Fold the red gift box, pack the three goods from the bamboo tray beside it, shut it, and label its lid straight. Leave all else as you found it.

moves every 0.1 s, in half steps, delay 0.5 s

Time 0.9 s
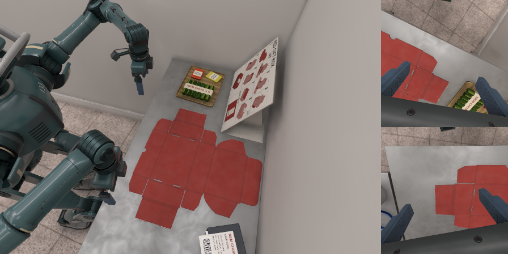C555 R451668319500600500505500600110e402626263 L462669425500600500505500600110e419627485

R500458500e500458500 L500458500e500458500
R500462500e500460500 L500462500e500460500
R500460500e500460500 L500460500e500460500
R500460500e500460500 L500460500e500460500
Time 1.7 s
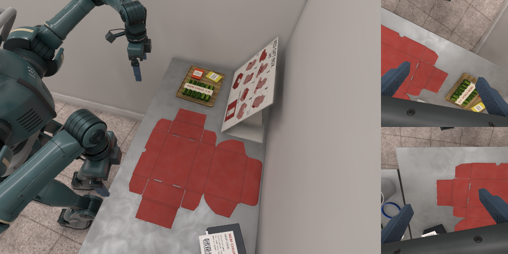C555 R451649319501600500505500600110e402608264 L462650425500600500505500600110e419610484

R500458500e500458500 L500458500e500458500
R500462500e500460500 L500462500e500460500
R500462500e500460500 L500462500e500460500
R500460500e500460500 L500460500e500460500
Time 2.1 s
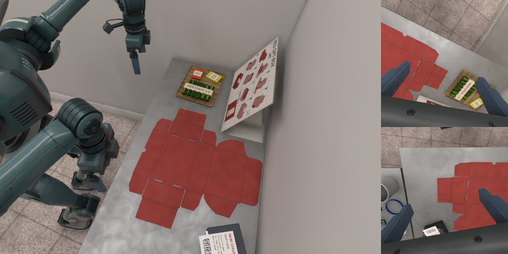C555 R451641319501600500505500600110e402600264 L462642425500600500505500600110e419601484

R500460500e500460500 L500460500e500460500
R500462500e500462500 L500464500e500462500
R500470500e500464498 L500470500e500464502
R500482500e502472498 L500480500e500472502
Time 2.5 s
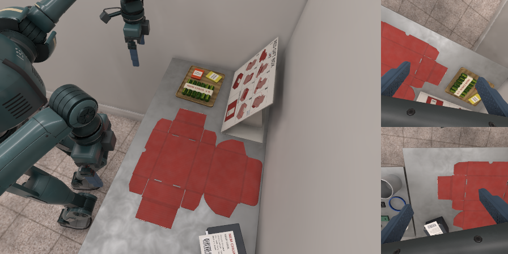C555 R451632319501600500505500600110e402591264 L462633425500600500505500600110e419592484

hold
hold
hold
hold
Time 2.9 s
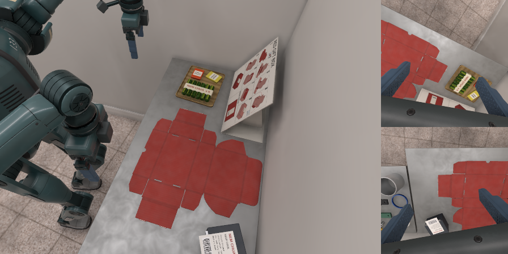C555 R451624319501600500505500600110e402583264 L462625425500600500505500600110e419584484

hold
B501501499
B507505493
B516512483
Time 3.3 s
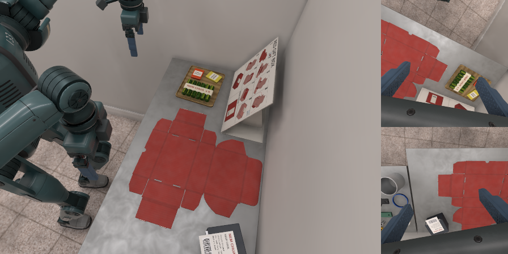C555 R451623319500600500505500600110e402579263 L462624425500600500505500600110e419581485

B526520473
B534526465
B540530459
B542531456
B541531457
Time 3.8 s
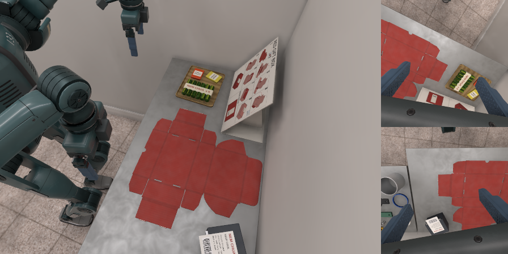C555 R452622319501600500506500600110e403579264 L463623425500600500506500600110e420581485

R500500500 B537528462
B530523468
B521516477
B511508488
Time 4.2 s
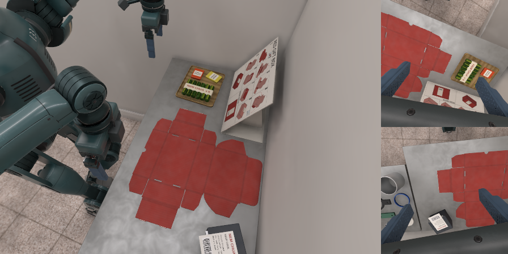C555 R459622319501600500515500599110e405579268 L481624423500600500516500599110e444581487

hold
hold
hold
hold
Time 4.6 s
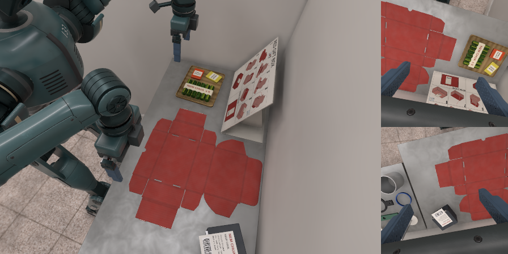C555 R469622318500600500526500596110e409579273 L502624419499600500527500596110e472581486

hold
hold
hold
E501507
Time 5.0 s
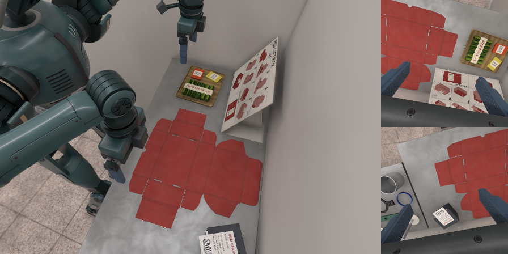C555 R470622317501600500528500596110e409579274 L505624417500600500529500596110e477581486

E504522
E506533
E506531
hold
hold
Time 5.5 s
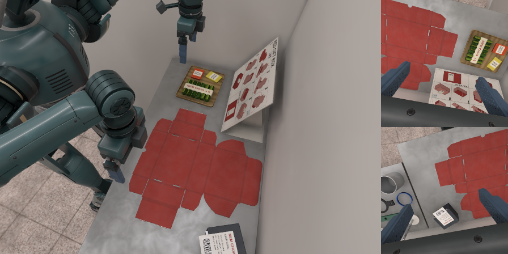C555 R470622317501600500528500596110e409579274 L505624417500600500529500596110e477581486

hold
hold
hold
hold
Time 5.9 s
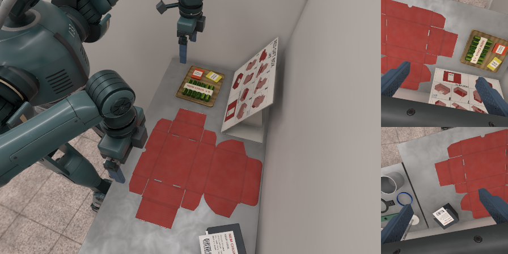C555 R470622317501600500528500596110e409579274 L505624417500600500529500596110e477581486

hold
R501500502
R502502508504502499500
R503506516508504498500
R506508525514506498500
R507510538520510498500
R510510549526514496500
R511508559532516497500
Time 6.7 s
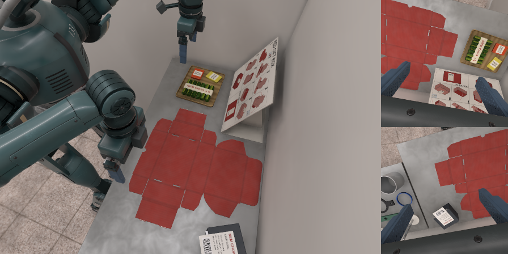C555 R470622317501600500528500596110e409579274 L505624417500600500529500596110e477581486

R512506567537520499500
R512500576542524502500
R513494584549528504500
R513484586554532507500
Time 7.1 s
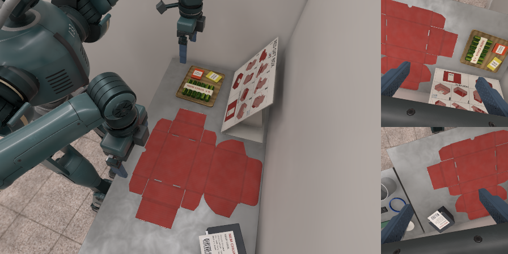C555 R471624322502600509533491594110e410581274 L505624417500600500529500596110e477581486

R516474587560536511500
R517462587564540518500
R520452582570544525500e503546489
R526440572574546530500e501546489
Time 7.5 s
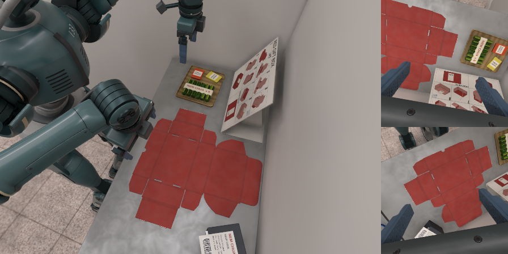C555 R474625336506594534546467583110e411585273 L505624417500600500529500596110e477581486

R531432555576548538500e497546489
R537424539580550545500e495544491
R544422520584550550500e493550490
R551424497586548556500e491550490
